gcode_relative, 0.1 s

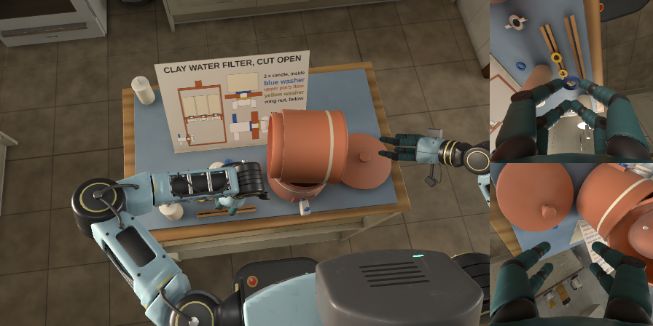R 433 -280 1020, 47 57 -67, -24 82 53, 58, tips 19 -37 131, 19 37 131, -19 37 131, -19 -37 131. L 357 182 954, 9 27 -96, -96 27 -1, 20, tips 18 18 130, 19 -19 130, -19 -6 130, -19 5 130. Base. Camera 116 150 1941, 32 -3 -95, -11 -99 0

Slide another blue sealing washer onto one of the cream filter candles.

T1 G91 G1 X0.0 Y0.0 Z0.0 A0.0 B0.0 C0.0 S58.8
T2 G91 G1 X14.5 Y3.3 Z10.9 A0.0 B-0.1 C-4.8 S5.0
T2 M100 (thumb) 0.0 -1.2 -0.5
T2 M100 (index) 0.0 2.2 -1.1
T2 M100 (middle) 0.0 1.6 -1.1
T2 M100 (ring) 0.0 -1.6 -1.0
